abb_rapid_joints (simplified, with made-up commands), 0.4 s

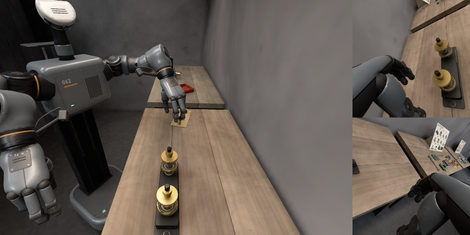R joints 85 104 -77 112 -103 68 -122, 531 -347 200, 0 0 -100, 90 -43 0, 62, tips 17 7 124, 27 86 125, 6 86 125, -13 40 67. L joints 73 60 -52 116 65 -78 48, 593 68 252, 5 3 -100, -92 39 -3, 62, tips 17 -7 124, 27 -86 125, 6 -86 124, -13 -40 67. Torso joints 633. Base. Camera 890 -379 564, -45 72 -52, 84 54 2
T_ROB_R: MoveAbsJ [84.8,103.9,-77.5,112.4,-102.9,67.9,-121.5], v10, fine, tool0;
T_ROB_R: g_MoveTo 62.4;
T_ROB_R: Set_thumb [16.8,7.1,123.7];
T_ROB_R: Set_index [27.1,86.1,125.0];
T_ROB_R: Set_middle [5.6,85.9,124.8];
T_ROB_R: Set_ring [-13.1,40.2,66.6];
T_ROB_L: MoveAbsJ [73.2,59.6,-52.3,116.4,65.3,-78.1,48.0], v10, fine, tool0;
T_ROB_L: g_MoveTo 62.2;
T_ROB_L: Set_thumb [17.0,-7.2,123.8];
T_ROB_L: Set_index [27.1,-85.9,124.6];
T_ROB_L: Set_middle [5.6,-85.9,124.4];
T_ROB_L: Set_ring [-13.1,-40.0,66.5];
Set_torso [633.0];
Set_base [0.0,0.0,0.0];

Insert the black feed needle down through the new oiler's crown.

Stop;
